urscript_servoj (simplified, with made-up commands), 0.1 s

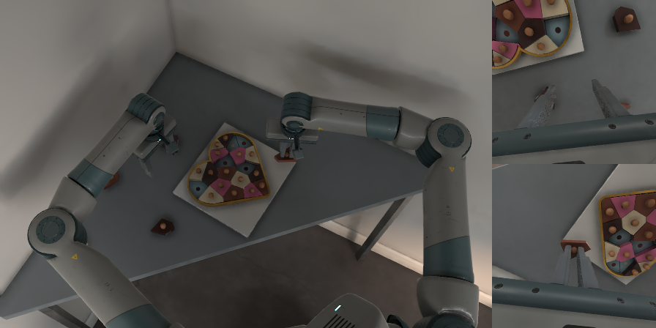R joints 96 22 -91 93 -90 90 -95, 646 -63 82, 10 -3 -100, 24 97 0, 13. L joints 93 41 -89 85 92 -93 87, 682 287 68, 0 0 -100, -68 74 0, 74. Torso joints 599. Base. Camera 7 197 1374, 43 -10 -90, -17 -98 2
right: servoj([1.6740, 0.3755, -1.5931, 1.6238, -1.5774, 1.5725, -1.6559])
right: rq_move(229)
left: servoj([1.6175, 0.7220, -1.5497, 1.4918, 1.6003, -1.6209, 1.5154])
left: rq_move(107)
set_torso([0.599])
set_base([0.000, 0.000, 0.0000])

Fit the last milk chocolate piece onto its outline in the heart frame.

right: servoj([1.6695, 0.2032, -1.5850, 1.4636, -1.5816, 1.5695, -1.6739])
right: rq_move(237)
left: servoj([1.6207, 0.8121, -1.5477, 1.4532, 1.5983, -1.6292, 1.4478])
set_torso([0.597])
set_base([0.000, 0.000, -0.0001])
